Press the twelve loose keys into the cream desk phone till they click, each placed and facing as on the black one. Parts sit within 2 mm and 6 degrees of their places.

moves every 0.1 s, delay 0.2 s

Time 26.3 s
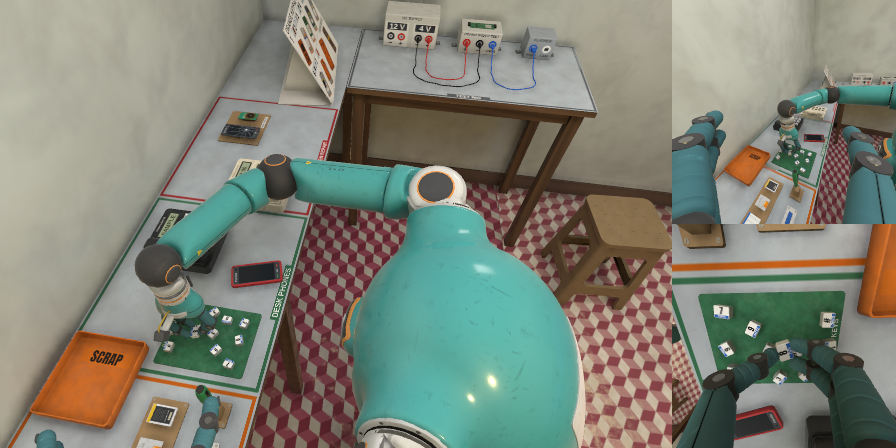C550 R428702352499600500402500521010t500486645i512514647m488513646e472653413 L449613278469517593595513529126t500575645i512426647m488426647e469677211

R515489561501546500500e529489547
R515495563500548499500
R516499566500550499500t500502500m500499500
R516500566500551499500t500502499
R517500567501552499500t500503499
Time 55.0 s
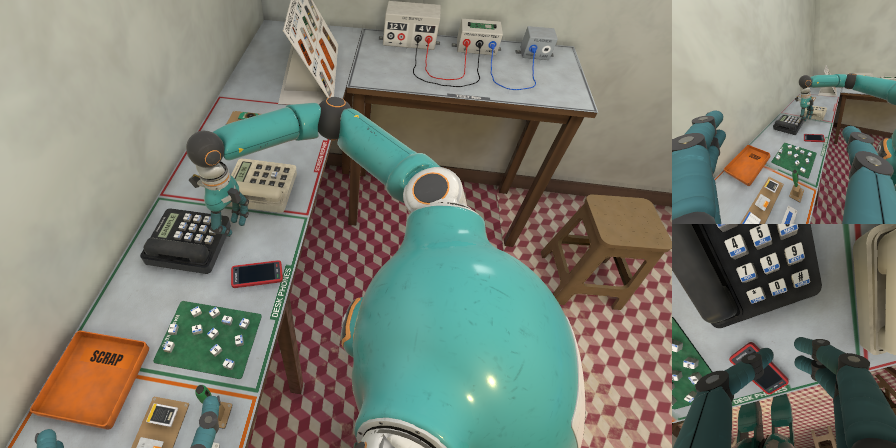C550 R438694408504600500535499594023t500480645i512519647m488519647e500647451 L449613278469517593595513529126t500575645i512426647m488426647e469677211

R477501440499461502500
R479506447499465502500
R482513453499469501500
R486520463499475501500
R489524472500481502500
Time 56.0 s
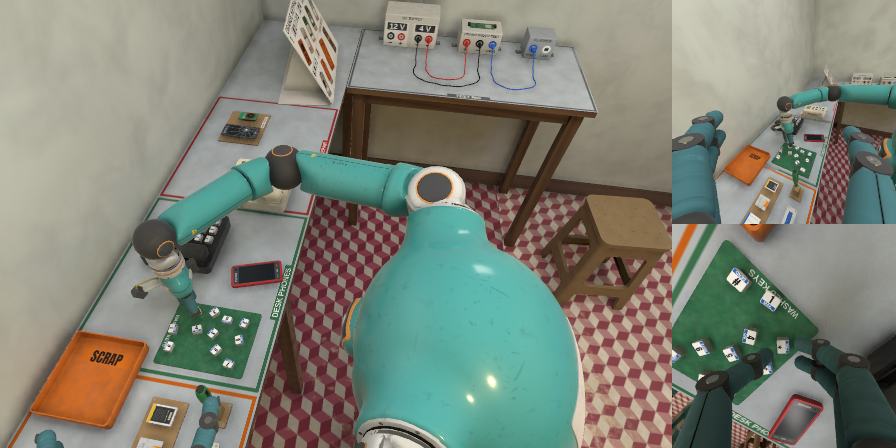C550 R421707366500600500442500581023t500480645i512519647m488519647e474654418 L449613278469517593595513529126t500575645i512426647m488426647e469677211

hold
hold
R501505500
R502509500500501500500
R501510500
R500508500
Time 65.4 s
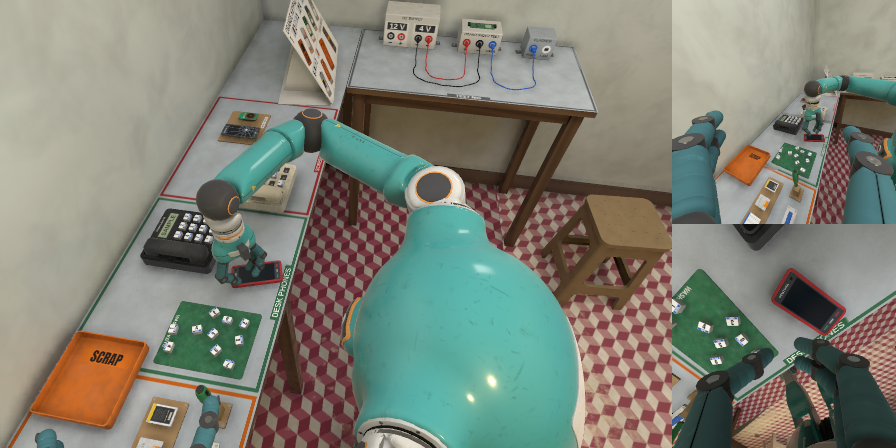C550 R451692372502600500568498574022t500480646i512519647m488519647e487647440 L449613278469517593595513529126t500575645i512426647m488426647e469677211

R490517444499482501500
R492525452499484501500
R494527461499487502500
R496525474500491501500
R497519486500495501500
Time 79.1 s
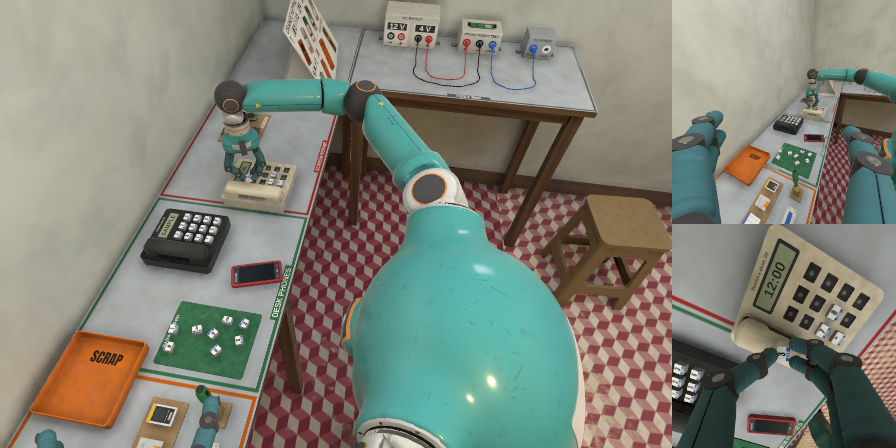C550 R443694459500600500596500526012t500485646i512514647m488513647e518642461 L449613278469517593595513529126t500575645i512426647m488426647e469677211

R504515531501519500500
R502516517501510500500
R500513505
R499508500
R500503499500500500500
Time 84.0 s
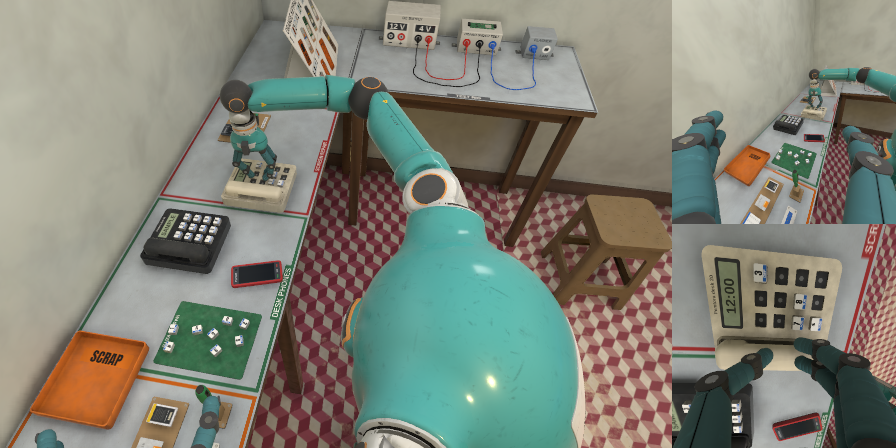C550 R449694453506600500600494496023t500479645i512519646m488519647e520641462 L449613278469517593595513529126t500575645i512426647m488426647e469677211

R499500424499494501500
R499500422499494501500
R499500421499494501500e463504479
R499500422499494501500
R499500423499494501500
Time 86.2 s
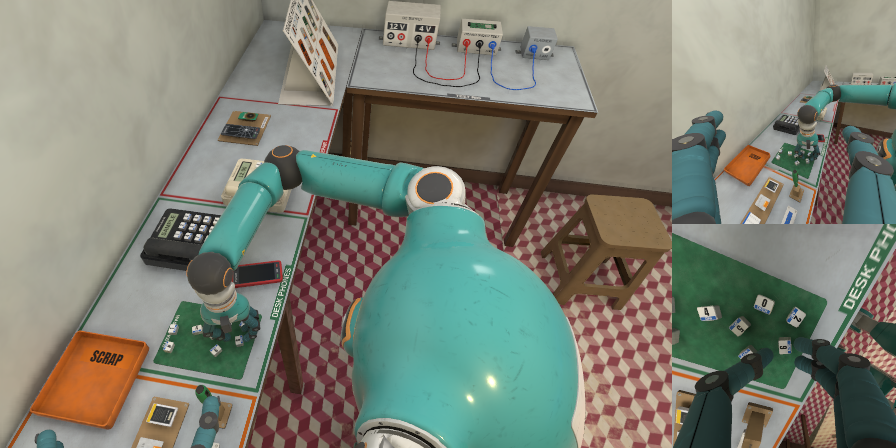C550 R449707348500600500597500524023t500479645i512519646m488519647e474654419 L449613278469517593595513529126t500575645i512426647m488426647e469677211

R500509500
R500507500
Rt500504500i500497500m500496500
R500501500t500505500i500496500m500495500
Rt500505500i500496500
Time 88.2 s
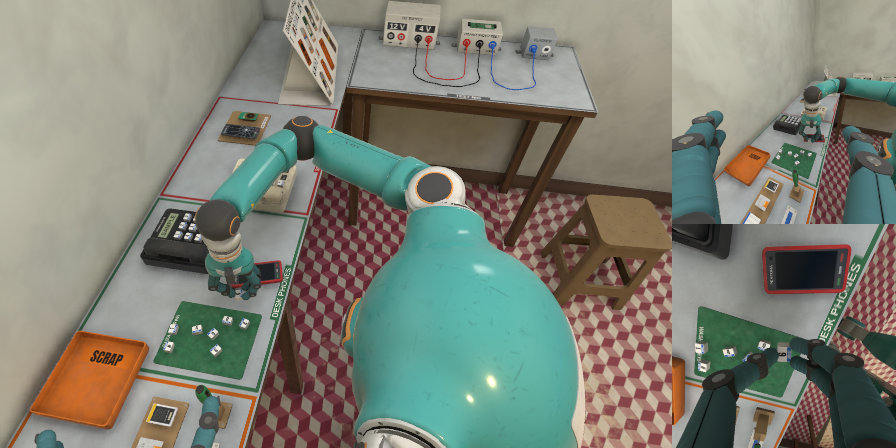C550 R449695370497600500598503518012t500485645i512514646m488514647e485647437 L449613278469517593595513529126t500575645i512426647m488426647e469677211

R502500576500507503500
R503500577501507503500
R502500579501507503500
R502500578500507503500
R502500577500507503500
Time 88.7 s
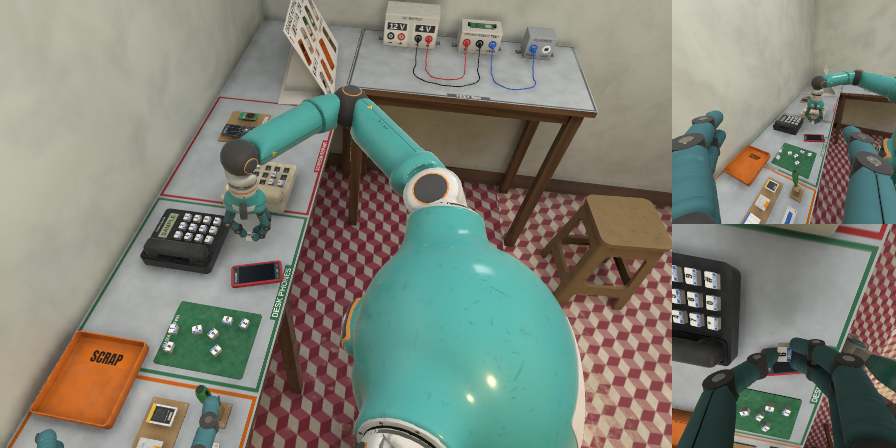C550 R450694410492600501600508505012t500485645i512514646m488514647e512642458 L449613278469517593595513529126t500575645i512426647m488426647e469677211

R502500574501507503500
R502500570501507503500
R502501563500506503500e519491503
R502503558500505503500e514494502
R502508549500504502500
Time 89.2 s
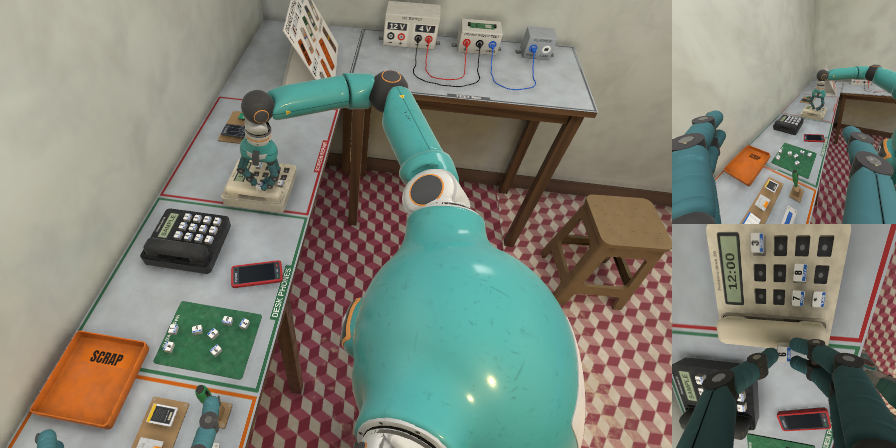C550 R451694451487599502599513492012t500485645i512514646m488514647e532638465 L449613278469517593595513529126t500575645i512426647m488426647e469677211

R502515541500504501500
R501515527
R501514515501502501500
R500509507501501501500
hold
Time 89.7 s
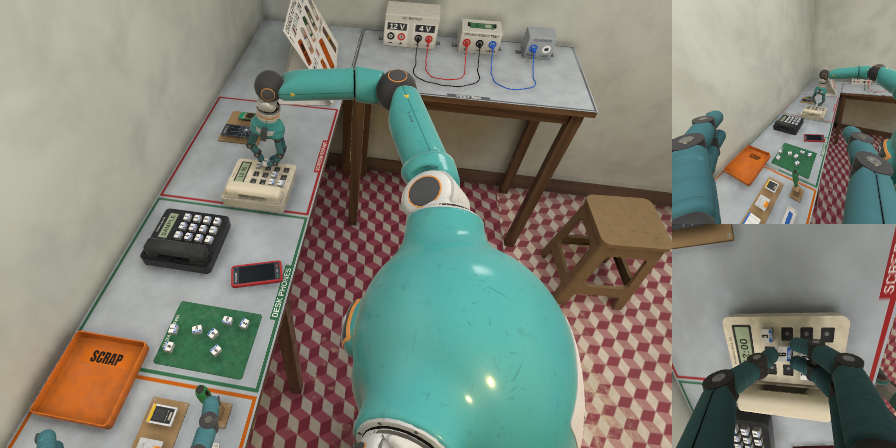C550 R452699476484599502597516484012t500485645i512514646m488514647e536639466 L449613278469517593595513529126t500575645i512426647m488426647e469677211

hold
hold
R500500500
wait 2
R500503500500497500500
R500506500500493501500
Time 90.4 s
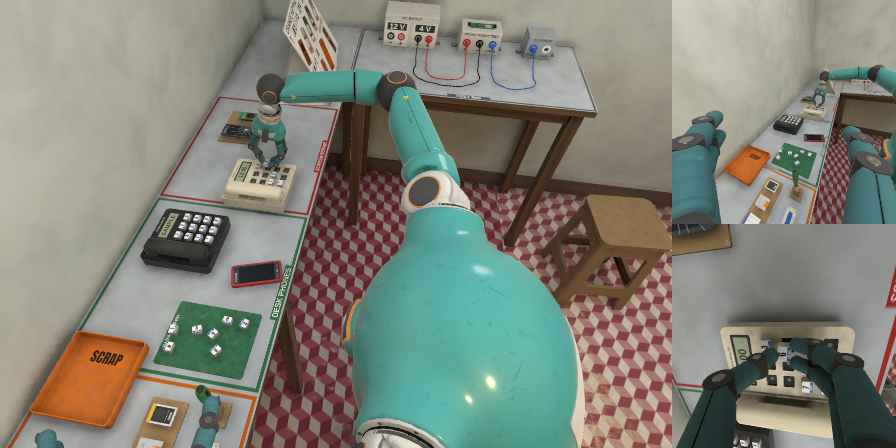C550 R452701478483598503597517484012t500485645i512514646m488514647e536639466 L449613278469517593595513529126t500575645i512426647m488426647e469677211

R500507500
R501506500
R500504500
R500502500
R501501500
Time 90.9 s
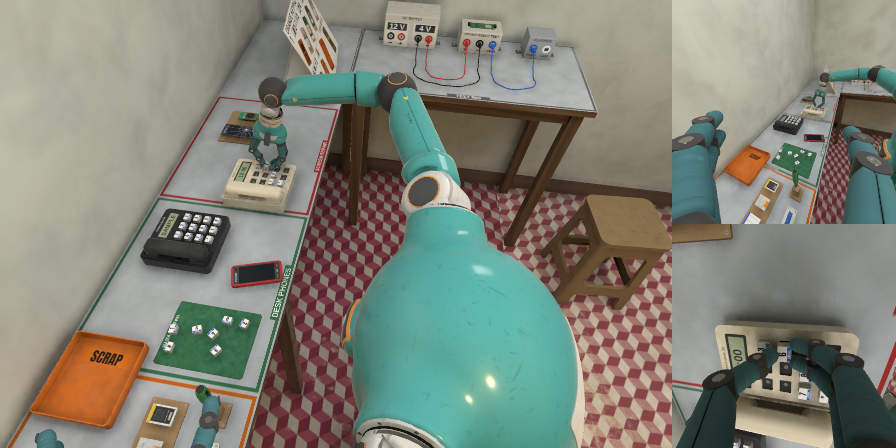C550 R452704478482598502598518490012t500485645i512514646m488514647e537640466 L449613278469517593595513529126t500575645i512426647m488426647e469677211

R503501500t500503499i500497499m500497499
Rt500501500i500499500m500499500
Rt500498500i500502500m500502500
Rt500497500i500504500m500504500
Rt500496500i500504500m500505500
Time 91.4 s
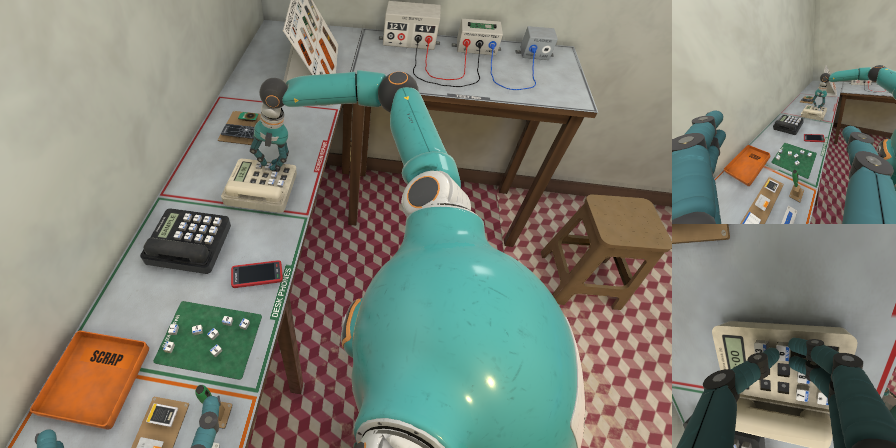C550 R453705478482598502598518490010t500486645i512513646m488513646e537640466 L449613278469517593595513529126t500575645i512426647m488426647e469677211

Rm500503500
hold
R500498500t500499500m500501500
R500496500500500499500
R502494499499500492500t500499500
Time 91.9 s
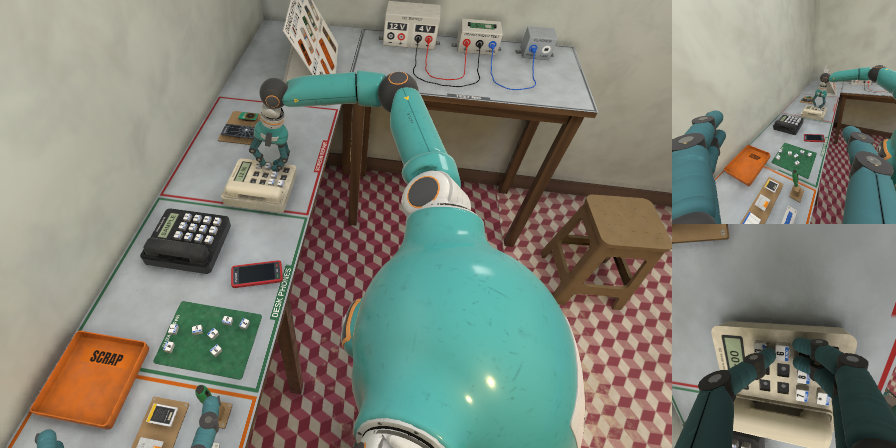C550 R453705478482598502598518490018t500482645i512517646m488517646e537640466 L449613278469517593595513529126t500575645i512426647m488426647e469677211

R504494499498499486500
R505496499498499483500
R506499499498500483500
R504502499499500489500
R501505499
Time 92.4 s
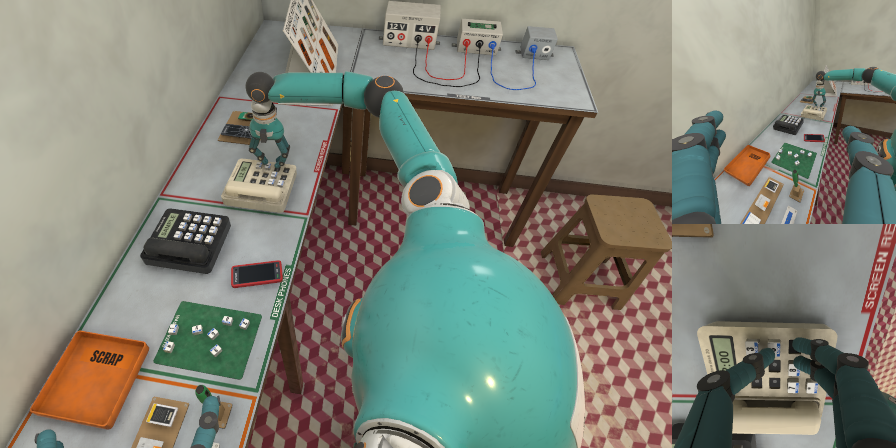C550 R455702477502600499600498490019t500481645i512518646m488518646e529642465 L449613278469517593595513529126t500575645i512426647m488426647e469677211

R500507500
R501509500
R501509500
hold
Rt500497502
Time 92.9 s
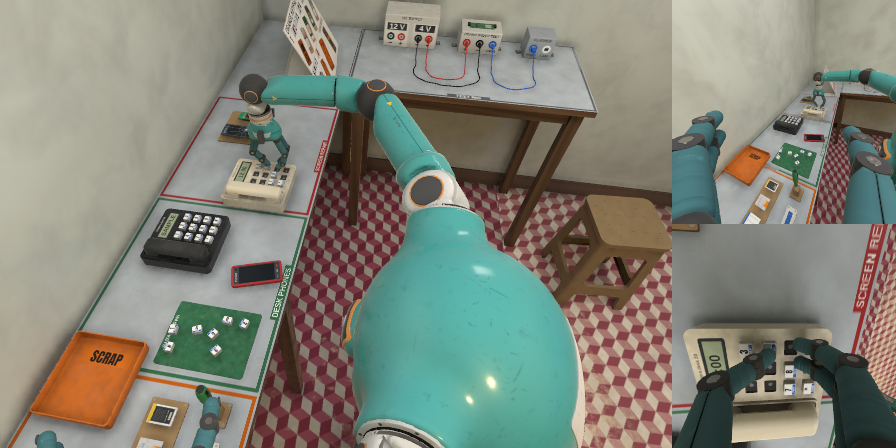C550 R456703477508600499599492490018t500483644i512518646m488518646e524643463 L449613278469517593595513529126t500575645i512426647m488426647e469677211

hold
R502507500t500496503
R502501500
R501495498500501499500t500496503
R498487488500504499500t500497502
R494480476501507500500t500499500
R490482464501509501500t500502499
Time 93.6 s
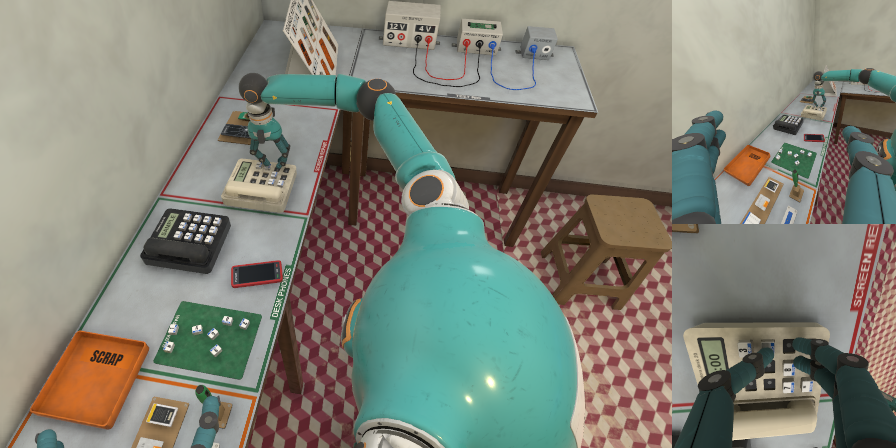C550 R456702477508600499599492489021t500479647i512518646m488518646e525643464 L449613278469517593595513529126t500575645i512426647m488426647e469677211

R488487456501512501500
R486493448501514501500
R485497441501516501500t500501499
R483500436501518501500e476502490
R482501432501520501500
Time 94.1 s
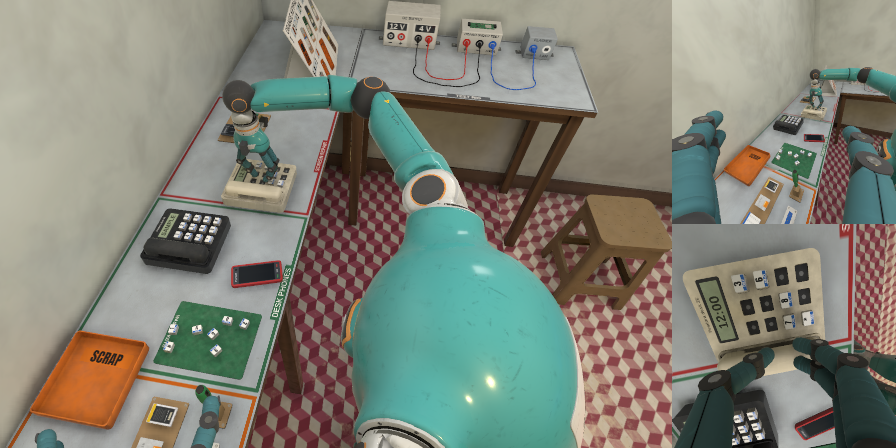C550 R450694453507600500595494468020t500481646i512518646m488518646e521641462 L449613278469517593595513529126t500575645i512426647m488426647e469677211

R481500428501521501500
R482502425500521501500
R481499426500521502500
R481500427501521501500
R481501427501521501500
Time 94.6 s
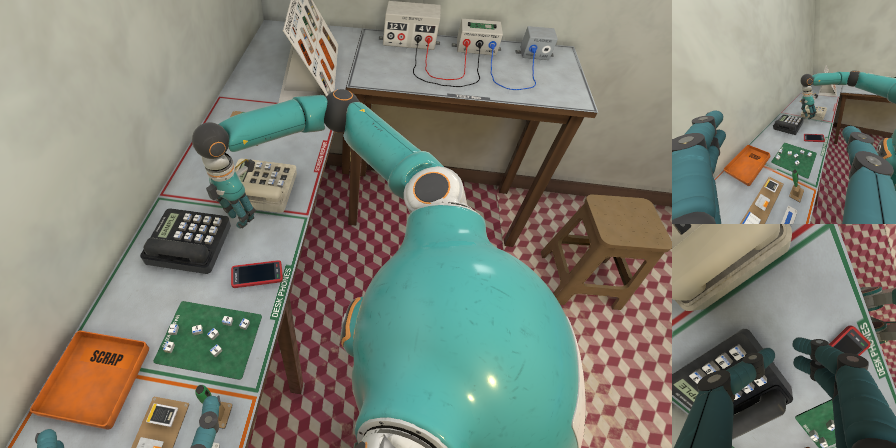C550 R440694414504600500576497436019t500481645i512518646m488518646e504644454 L449613278469517593595513529126t500575645i512426647m488426647e469677211

R482500429500520502500
R483500434500519502500
R485501439500518501500
R487506446500516501500
R488512453500513501500
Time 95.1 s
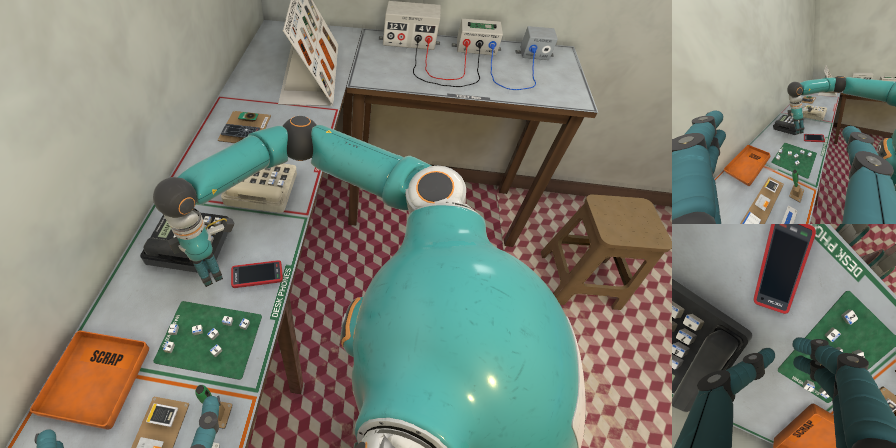C550 R430694376502600500548499412019t500481645i512518646m488518646e482646433 L449613278469517593595513529126t500575645i512426647m488426647e469677211

R490519462500511501500
R493524471500508501500
R496523485500504501500
R499518496
R500510500
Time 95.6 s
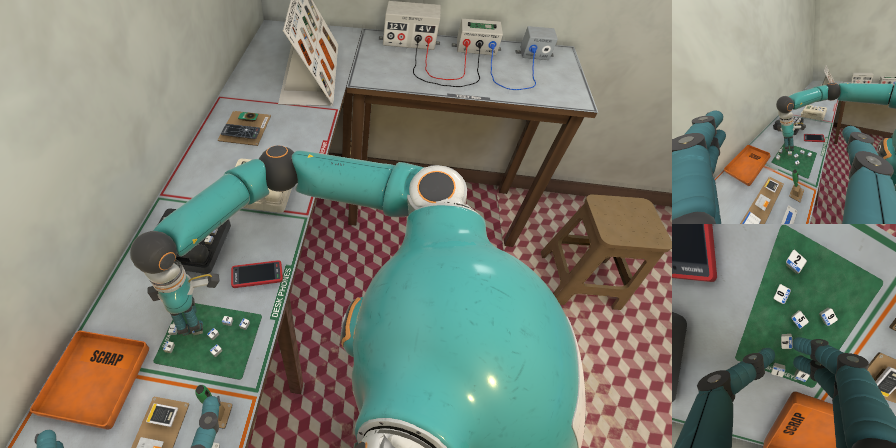C550 R425703355501600501529500404019t500481645i512518646m488518646e472650413 L449613278469517593595513529126t500575645i512426647m488426647e469677211

R500504500
hold
hold
hold
R500504500499501500500
R500508500499502500500
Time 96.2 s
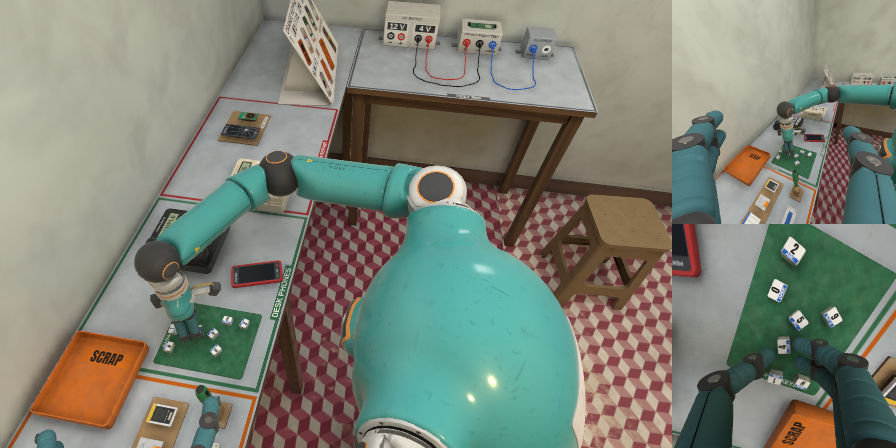C550 R425707354500600500528500404019t500481645i512518646m488518646e472653412 L449613278469517593595513529126t500575645i512426647m488426647e469677211

R500510501
R500509500
R500506500
R500504500t500504500i500496500m500496500
Rt500505500m500495500
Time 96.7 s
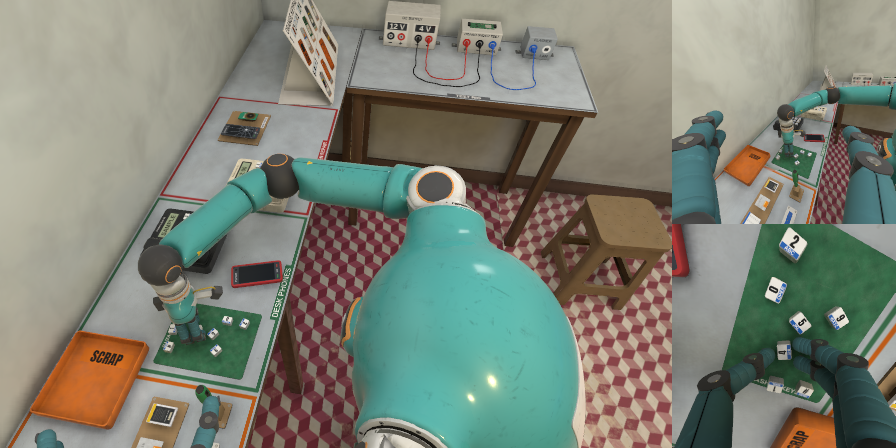C550 R425711354500600500527499404019t500481645i512518646m488518646e472655413 L449613278469517593595513529126t500575645i512426647m488426647e469677211

Rt500505500i500496500
Rt500499500i500495500m500498500
Rt500503499i500498499m500498499
Rt500505498i500498499m500497499
R501498502
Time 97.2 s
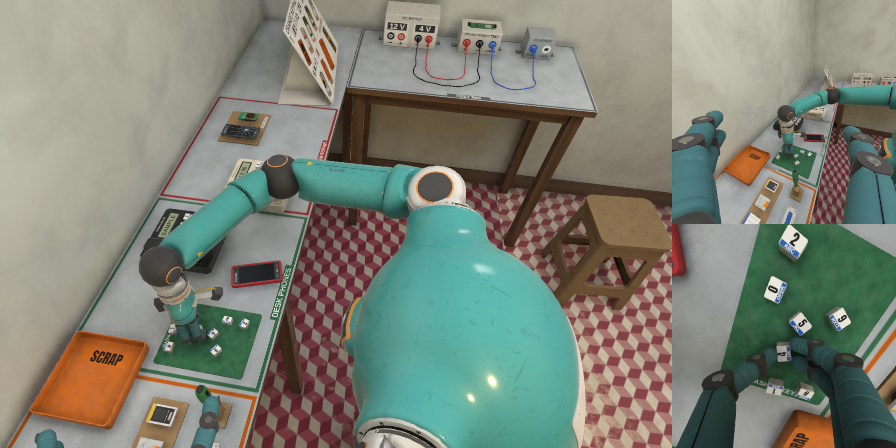C550 R425712355500600500527500404014t500484646i512514647m488515647e472656413 L449613278469517593595513529126t500575645i512426647m488426647e469677211

R503484512500497500500t500506498i500497499m500497499
R505469524500492499500t500505498
R507465537500488498500m500496499
R510470546499486498500
R512477554499484497500
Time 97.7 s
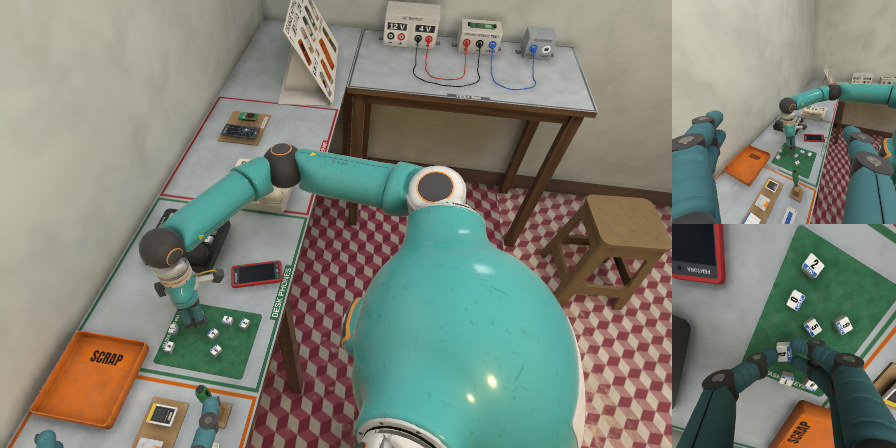C550 R426703362501600500534499406012t500485645i512514647m488515647e474652417 L449613278469517593595513529126t500575645i512426647m488426647e469677211

R513484561499482497500
R514491566499481497500
R515497569499480497500
R516500571498478496500
R516500573497477496500
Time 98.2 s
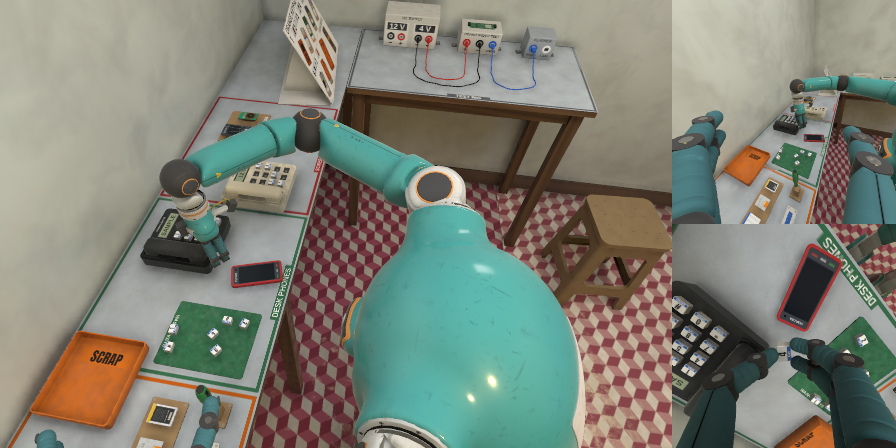C550 R434694394506600499563496422012t500485645i512514647m488515647e487646439 L449613278469517593595513529126t500575645i512426647m488426647e469677211

R516500574497478497500
R516500572498479497500e530492521
R515500567498479497500e526492516
R513500563497480498500
R512501556497483498500
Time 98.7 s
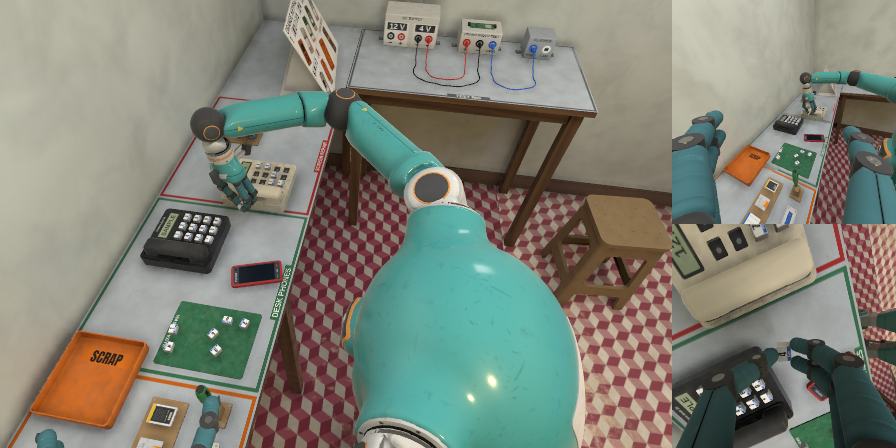C550 R442694434513599498588488453012t500485645i512514647m488515647e505643455 L449613278469517593595513529126t500575645i512426647m488426647e469677211

R511503549498485498500
R509509539499488499500
R507514530499491499500
R504516517499494499500
R501514505
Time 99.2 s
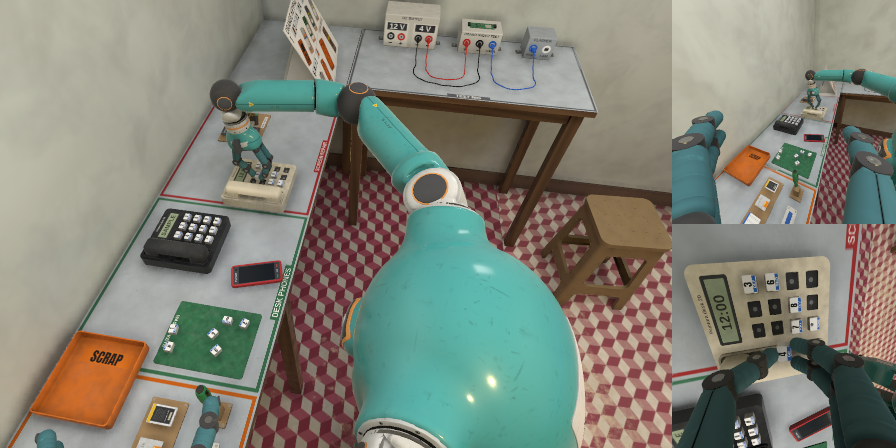C550 R448697460516599497597483480012t500485645i512514647m488515647e513642459 L449613278469517593595513529126t500575645i512426647m488426647e469677211

R499508499
R500503499
hold
hold
hold
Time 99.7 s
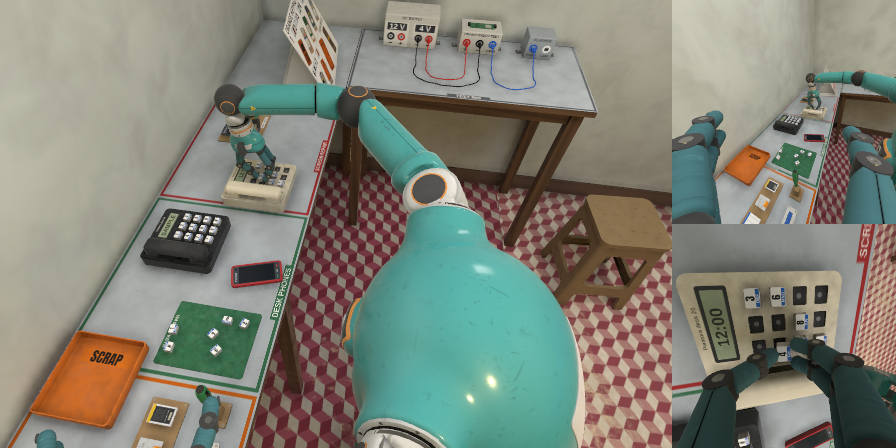C550 R449701463517598497597482484012t500485645i512514647m488515647e514645459 L449613278469517593595513529126t500575645i512426647m488426647e469677211

R499503500501501501500
R499507500
R500507500501501500500
R500506500
R500504500
R499502500
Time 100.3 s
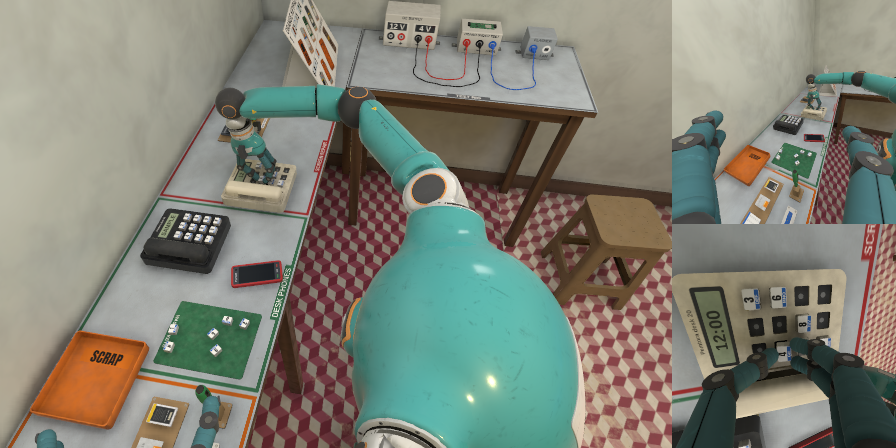C550 R449704463517599498597483482012t500485645i512514647m488515647e514646459 L449613278469517593595513529126t500575645i512426647m488426647e469677211

R498501500
R498501500t500503499i500497499m500497499
Rt500501500i500499500m500499500
R499501500t500499500i500501500m500501500
Rt500497500i500502500m500502500
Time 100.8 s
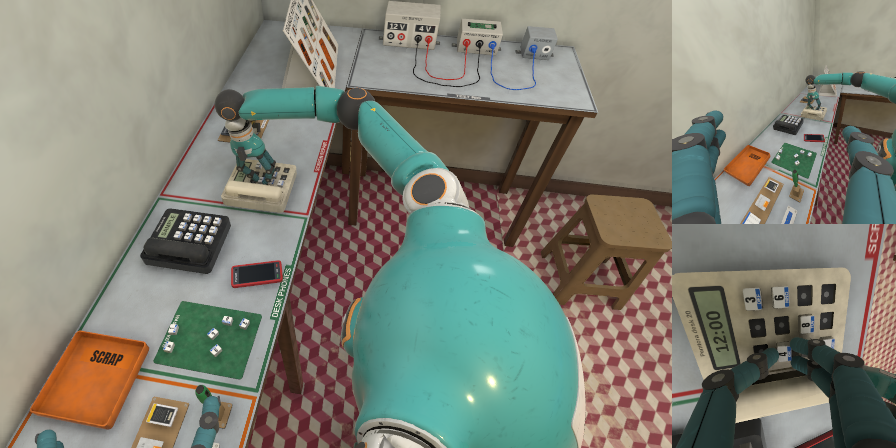C550 R448705463517599498597483482012t500486645i512515647m488515647e513646459 L449613278469517593595513529126t500575645i512426647m488426647e469677211

Rt500496500i500502499m500502499
hold
R500500500i500501500
R500497500m500501500
R501495500500500501500
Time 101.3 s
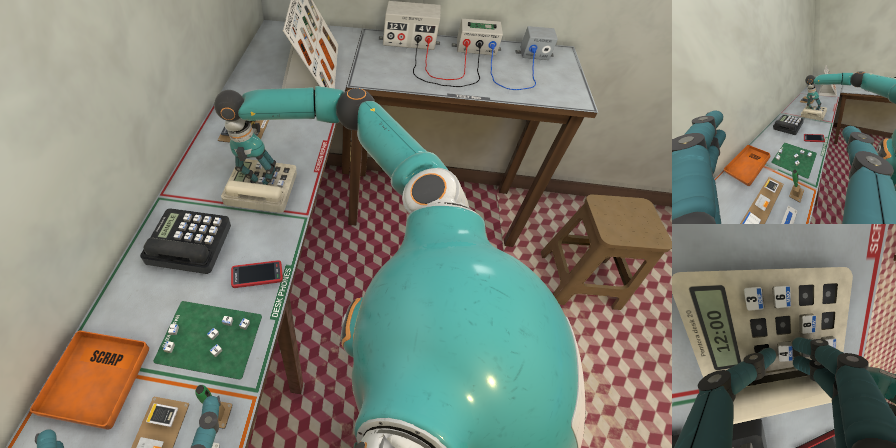C550 R448705463517599498597483482018t500482645i512517646m488517646e513646459 L449613278469517593595513529126t500575645i512426647m488426647e469677211

R505493499500500503500
R510494498500500504500
R513496499500500505500
R512499498500500505500t500499500
R507503498
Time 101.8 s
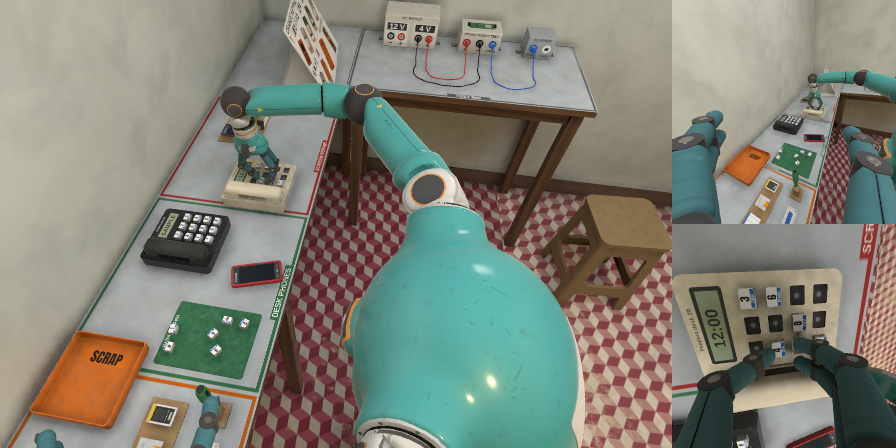C550 R451702463512599498598488482019t500482645i512518647m488518646e517644461 L449613278469517593595513529126t500575645i512426647m488426647e469677211

R503506500
R500507500500500500500
R501510500t500499501
hold
hold
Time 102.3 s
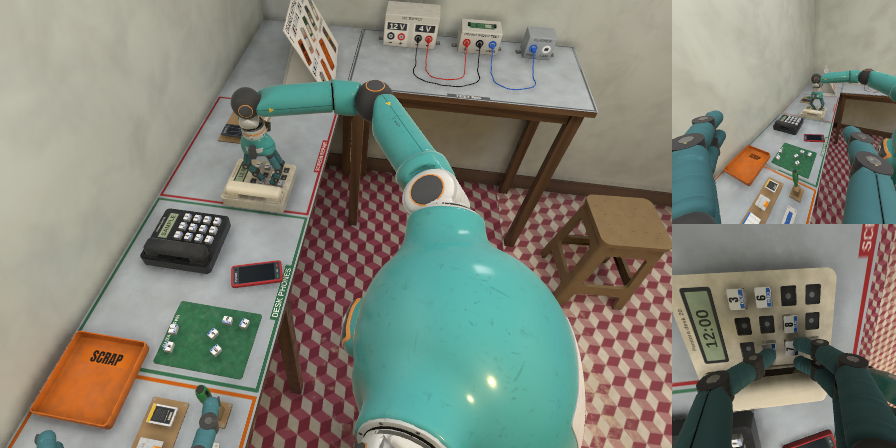C550 R453703462507600499598493482018t500483644i512518647m488518646e524643463 L449613278469517593595513529126t500575645i512426647m488426647e469677211

Rt500497502
R502508500t500496503
R502507500t500495503i500501500m500501500
R502502500t500494503
R502495500t500493503
R501487500
R499480498t500498500
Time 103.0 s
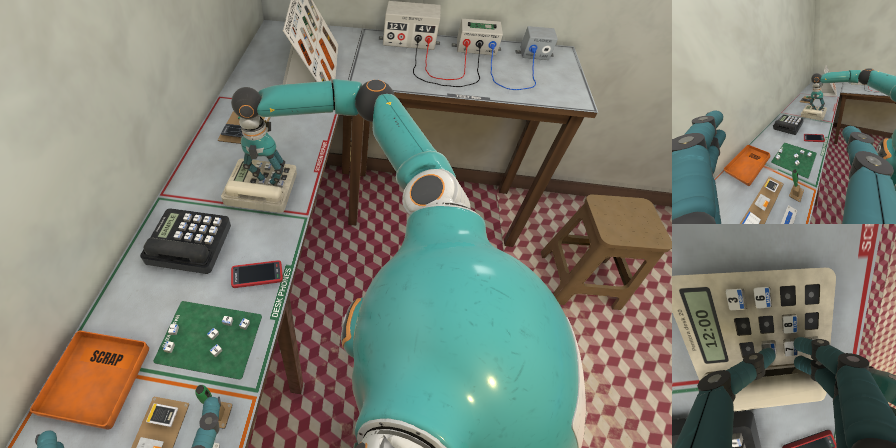C550 R453703462508600498598492482021t500481646i512519647m488518646e524643463 L449613278469517593595513529126t500575645i512426647m488426647e469677211

R495481488500499500500t500502499
R490487476t500503498
R485494464500499500500
R482498455500498501500
R478500446e472503488
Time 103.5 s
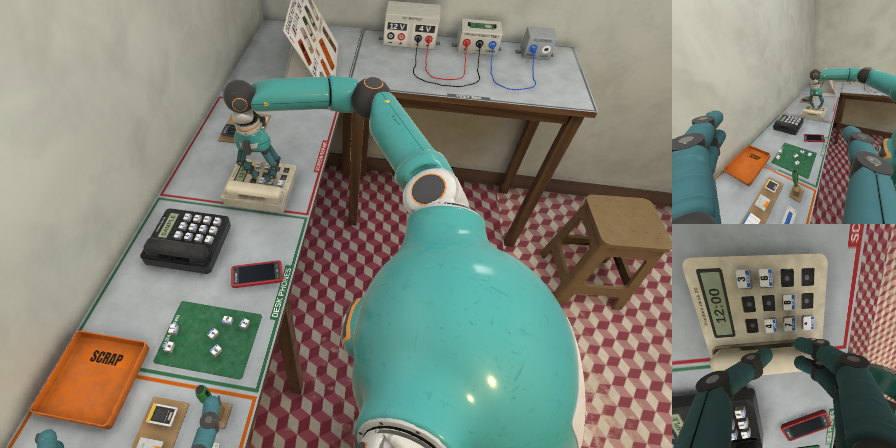C550 R451695455508600499598492483023t500479646i512519647m488519646e521641462 L449613278469517593595513529126t500575645i512426647m488426647e469677211

R476500439500498501500
R474500433500497502500
R473501431500498502500
R472500428500498502500
R471500427500497502500
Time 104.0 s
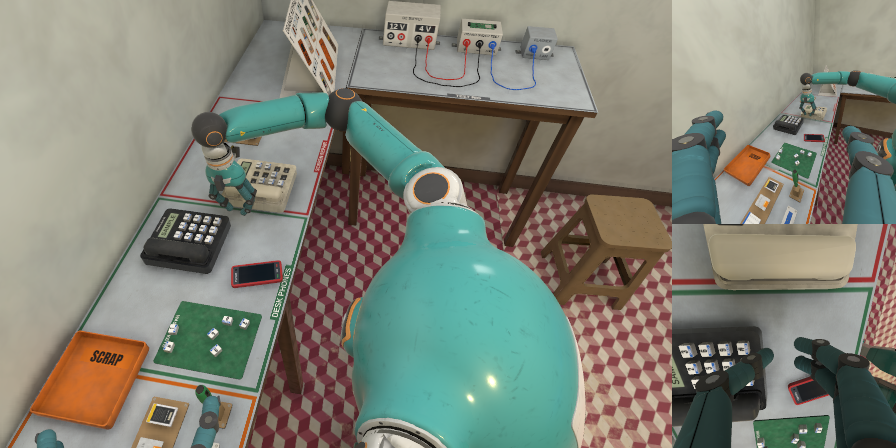C550 R438695423505600499599495487022t500480645i512519647m488519646e505644455 L449613278469517593595513529126t500575645i512426647m488426647e469677211

R472500428500497502500
R473501430500498502500
R474500433500498502500
R476501438500498502500
R479506444499498501500
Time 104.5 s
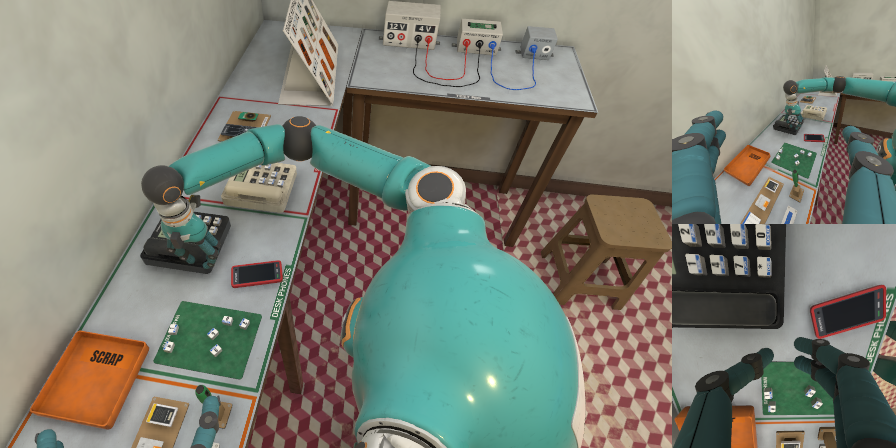C550 R423695384502600500600498492022t500480645i512519647m488519646e482646432 L449613278469517593595513529126t500575645i512426647m488426647e469677211

R481512451499498501500
R484520460500498502500
R488524470
R494523485
R498519496
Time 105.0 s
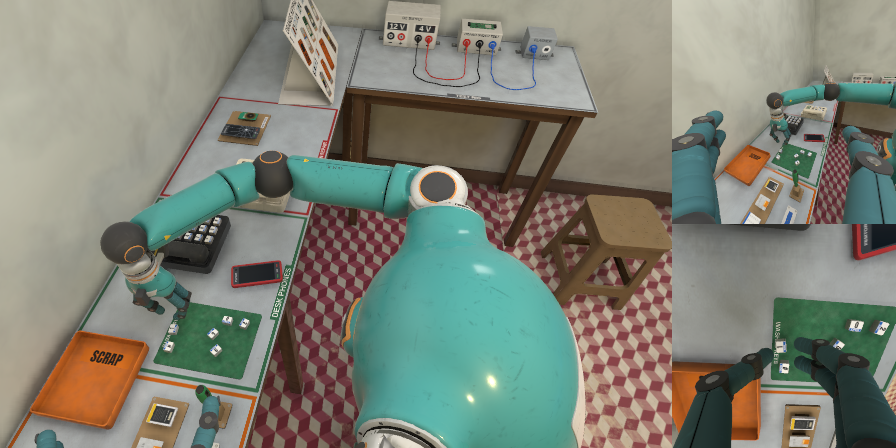C550 R412701357500600500600500495022t500480645i512519647m488519646e469648407 L449613278469517593595513529126t500575645i512426647m488426647e469677211

R500510500
hold
R500501500
hold
hold
